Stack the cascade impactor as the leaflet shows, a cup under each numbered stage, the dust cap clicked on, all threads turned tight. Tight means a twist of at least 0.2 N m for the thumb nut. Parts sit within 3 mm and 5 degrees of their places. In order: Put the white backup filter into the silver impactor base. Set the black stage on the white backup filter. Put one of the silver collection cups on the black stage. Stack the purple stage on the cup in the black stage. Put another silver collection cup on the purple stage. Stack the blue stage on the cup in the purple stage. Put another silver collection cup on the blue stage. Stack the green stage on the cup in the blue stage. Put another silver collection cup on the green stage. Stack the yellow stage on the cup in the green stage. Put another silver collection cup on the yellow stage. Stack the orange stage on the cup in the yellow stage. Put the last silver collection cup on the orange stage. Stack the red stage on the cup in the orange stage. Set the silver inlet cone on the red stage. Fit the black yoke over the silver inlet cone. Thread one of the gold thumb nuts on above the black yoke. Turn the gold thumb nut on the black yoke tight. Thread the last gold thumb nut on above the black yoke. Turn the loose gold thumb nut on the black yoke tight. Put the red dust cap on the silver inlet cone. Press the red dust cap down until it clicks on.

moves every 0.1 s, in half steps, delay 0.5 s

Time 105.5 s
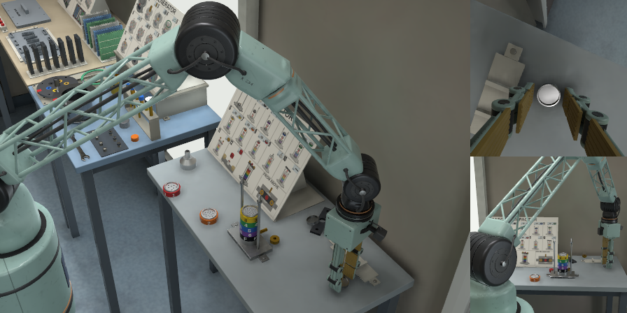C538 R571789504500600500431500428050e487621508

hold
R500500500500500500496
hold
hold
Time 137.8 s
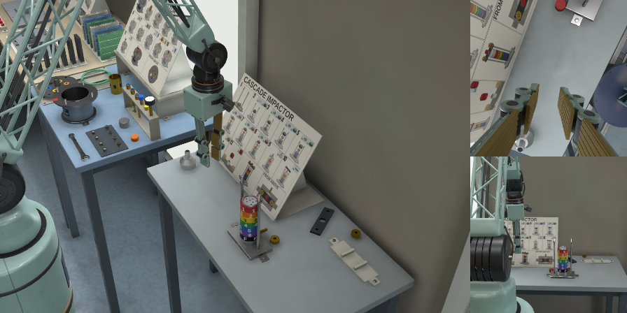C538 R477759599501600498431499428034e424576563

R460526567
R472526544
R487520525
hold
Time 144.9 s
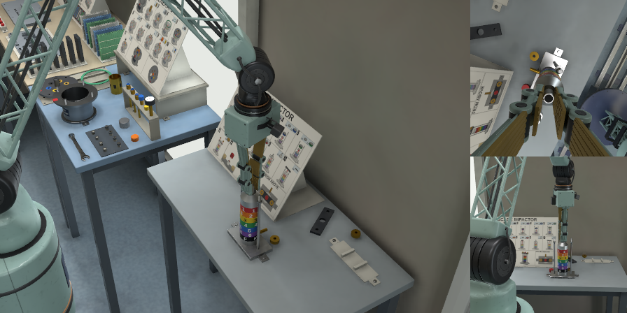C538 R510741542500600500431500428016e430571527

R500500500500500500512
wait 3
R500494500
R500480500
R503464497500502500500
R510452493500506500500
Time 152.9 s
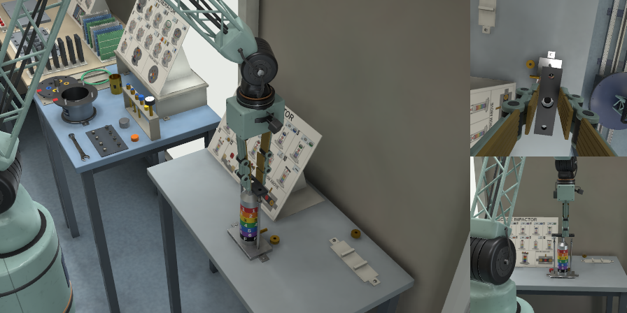C538 R512734539500600500414500448031e426569525

R500510500
R500510500
R500510500
R500510500
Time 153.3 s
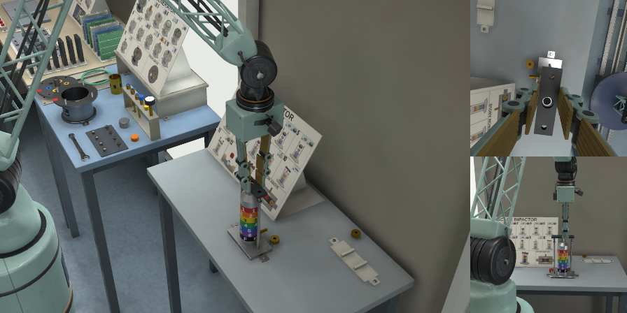C538 R511736539500600500414500448031e428569525

R500510500
R500510500
R500510500
R500510500
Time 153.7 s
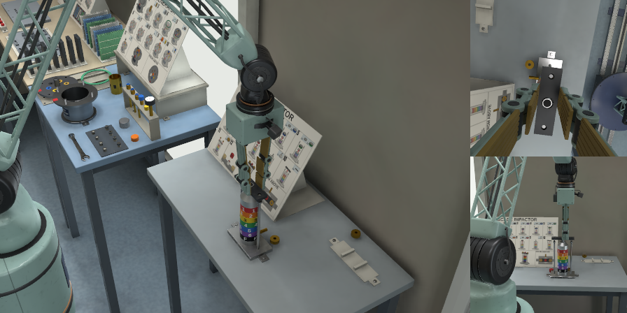C538 R511738539500600500414500448031e429570525

R500508500
R500504500502500499500
hold
hold
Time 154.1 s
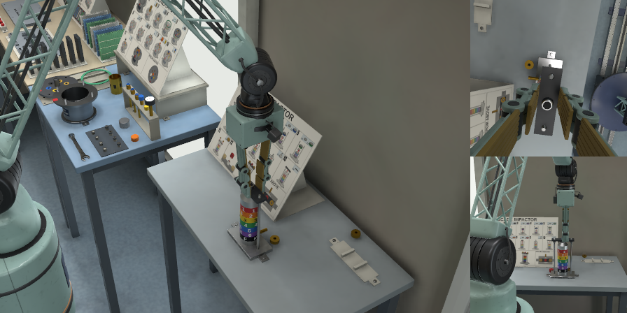C538 R511740539500600500414500448031e430571526

R500502500501500502512
hold
hold
R500502500500500500500
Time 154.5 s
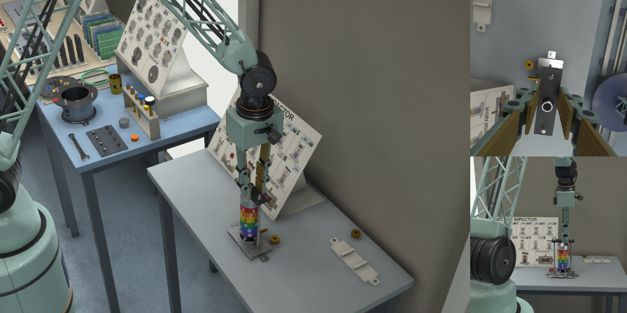C538 R511741539501600501414501448031e431571525

hold
hold
R500502500
hold
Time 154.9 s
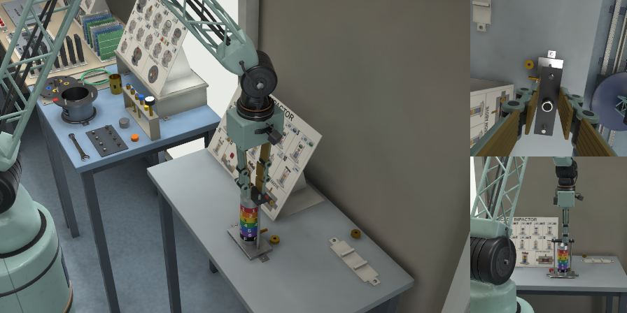C538 R512741539500600501414500448031e431571525

R500496500
R500482500
R500464500
R506446498498506501500
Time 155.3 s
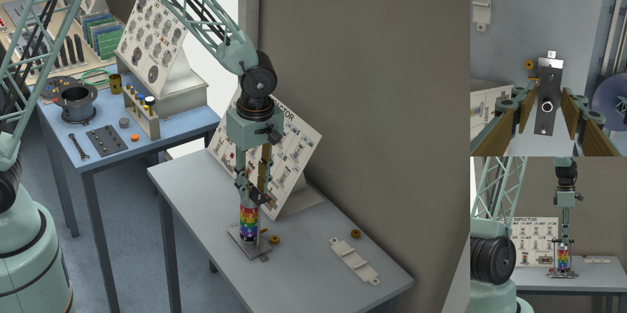C538 R511742539500600500414500448043e431572526

R515438493498512501496
R536440489501520502500
R557450486503526501500
R579474492503534501500
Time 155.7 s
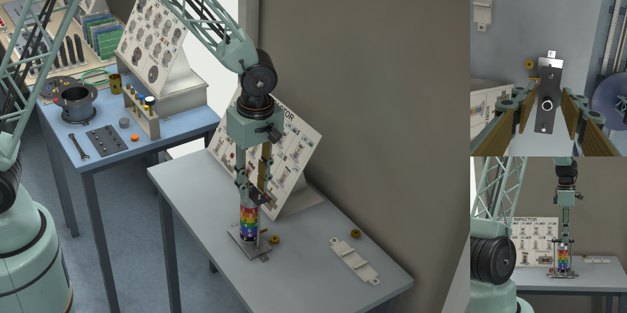C538 R511739539500600501414500448043e430571525

R586496500503538501500
R585518509503538501500
R576534516502538499500
R569544518501540497500
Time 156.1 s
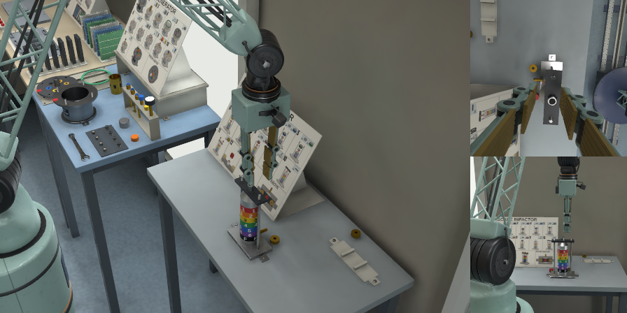C538 R516727537500600501409500458039e425568524

R560550519503540497500
R556554518503540495500
R553554517503538495500
R552554517503538495500
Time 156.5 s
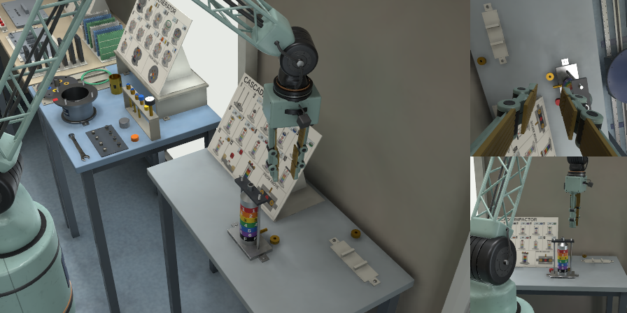C538 R535727538498600503401498486039e440576524

R549556516503540497500
R551556515503540497500
R551556515503540495500
R552558513503538495500
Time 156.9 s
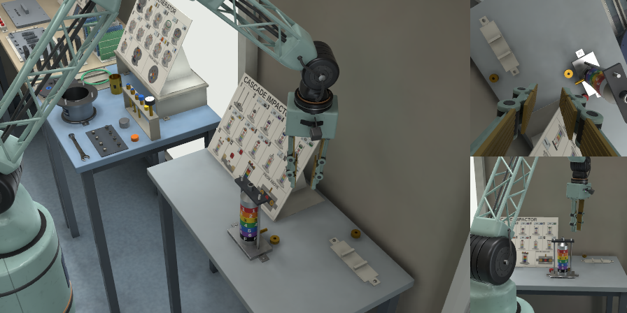C538 R547738542499600504401499515039e452585526

R554558512503538495500
R557560509503540495500
R559560509503540495500
R564564505502538493500
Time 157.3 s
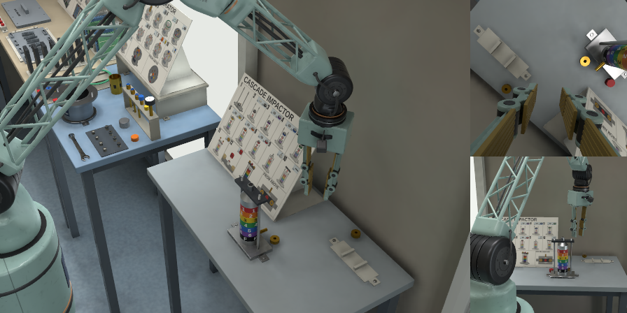C538 R558749545501600506410499543039e463594528

R568568504502538493500
R566566502502536493500
R561564502501530496500
R544554501501520496500
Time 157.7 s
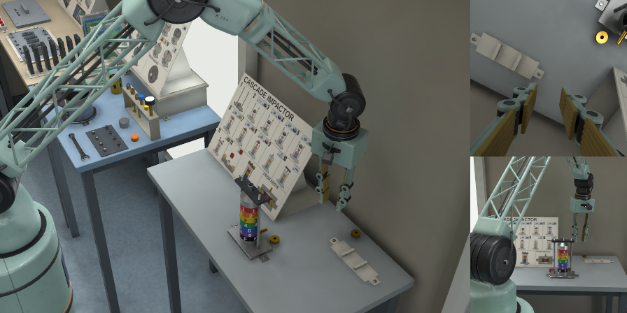C538 R568759547503600506423499564039e471602529

R525542500501512496500
R510520499
hold
hold
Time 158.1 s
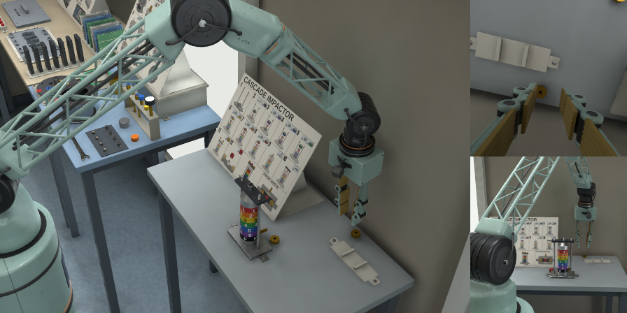C538 R582773547506600506443499582039e482615530

hold
R499514503
R499524503
R499532503
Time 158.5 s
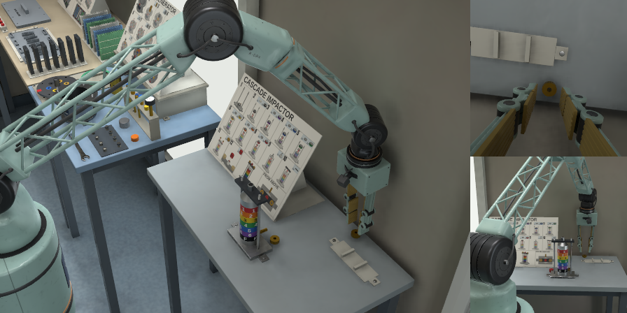C538 R587780547508600505449499586039e487623531

R500532500
R500526500
R500520500
R500508500
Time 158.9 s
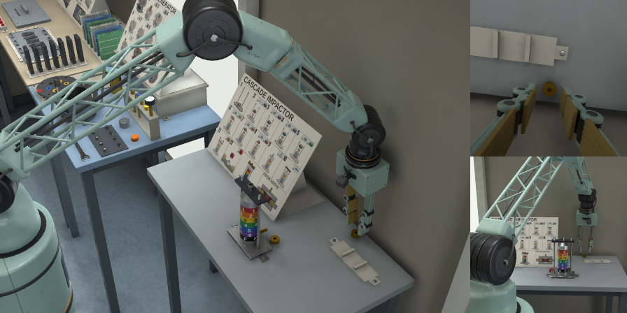C538 R586782548509599505449500586039e488624531

hold
hold
R500498500499500498482
hold
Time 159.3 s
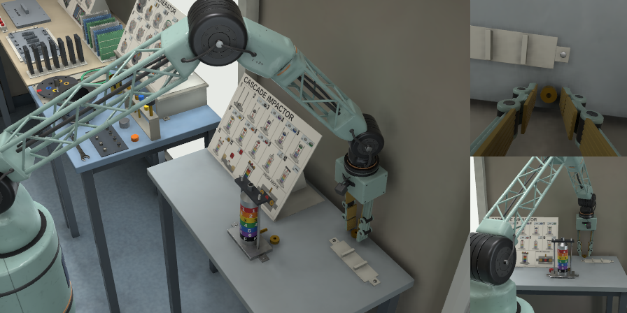C538 R586787548508600505449500586039e490627531

R500500500500500500500
hold
hold
R500500500500500500494
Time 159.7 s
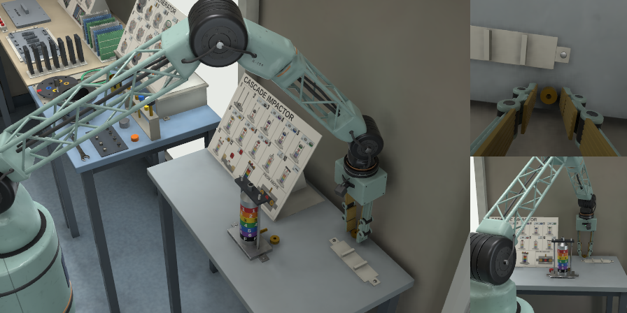C538 R586788548509599505449500586037e490627531

hold
hold
R498484501500498500500
R494468500500494500500
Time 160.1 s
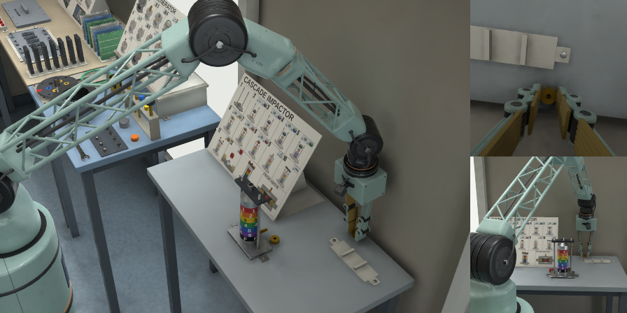C538 R586788548509599505449500586025e490627531

R482452497500484500500
R473452494500472500500
R466452492501464502500
R463452490501462502500
R462458491499460504500
R462460491499460504500
R465464490499460503500
